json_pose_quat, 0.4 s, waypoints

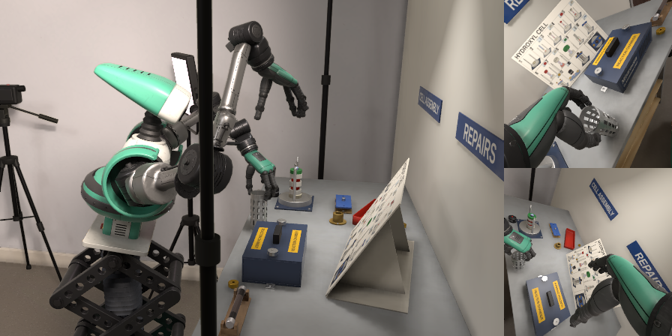R 435 -245 423, 0 -1 -100, 91 42 0, 96, tips 15 -12 123, 21 106 124, 4 106 125, -13 107 122, -28 104 102. L 420 6 120, -1 0 -100, -71 70 1, 55, tips 15 -11 125, 23 -81 126, 6 -81 126, -10 -40 66, -21 -39 60. Base. Camera 253 -1455 629, 9 96 -28, 100 -9 1
{"right": {"position": [0.435, -0.245, 0.423], "rotation": [0.002, 0.537, 0.844, -0.004], "gripper": 0.096, "thumb": [0.015, -0.012, 0.123], "index": [0.021, 0.106, 0.124], "middle": [0.004, 0.106, 0.125], "ring": [-0.013, 0.107, 0.122], "little": [-0.028, 0.104, 0.102]}, "left": {"position": [0.420, 0.006, 0.120], "rotation": [0.003, 0.385, -0.923, -0.002], "gripper": 0.055, "thumb": [0.015, -0.011, 0.125], "index": [0.023, -0.081, 0.126], "middle": [0.006, -0.081, 0.126], "ring": [-0.010, -0.040, 0.066], "little": [-0.021, -0.039, 0.060]}, "base": [0.000, 0.000, 0.000]}

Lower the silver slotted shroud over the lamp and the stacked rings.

{"left": {"position": [0.420, 0.007, 0.120], "gripper": 0.036, "thumb": [0.015, -0.017, 0.125], "index": [0.023, -0.076, 0.126], "middle": [0.006, -0.075, 0.125], "ring": [-0.010, -0.040, 0.065], "little": [-0.021, -0.039, 0.059]}}
